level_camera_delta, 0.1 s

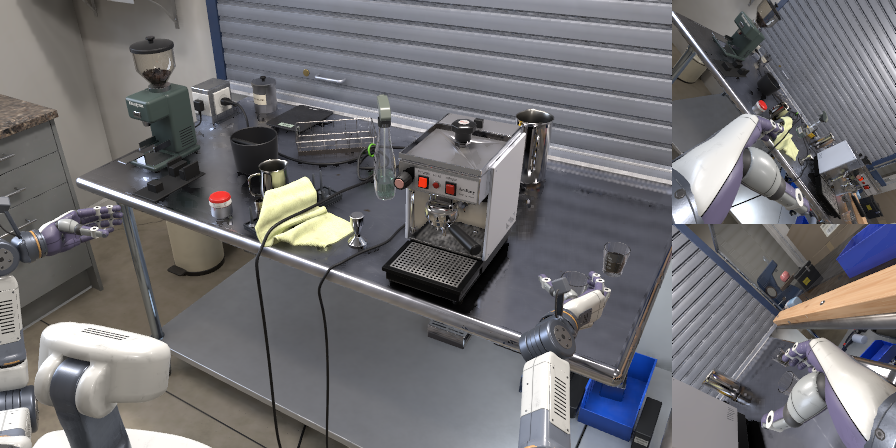R 428 765 1013, -2 11 99, 100 4 2, 83, tips 15 -2 125, 21 96 126, 4 96 125, -12 97 122, -27 93 108. L -510 671 1147, 100 3 9, 9 -12 -99, 96, tips 15 12 123, 21 -106 124, 4 -106 125, -13 -107 122, -28 -104 102. Base. Camera 902, -2 52 85, 100 4 0

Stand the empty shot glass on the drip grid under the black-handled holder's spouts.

R528526487498502497499t500500500i500500500m500500500r500500500l499503498 L500500500
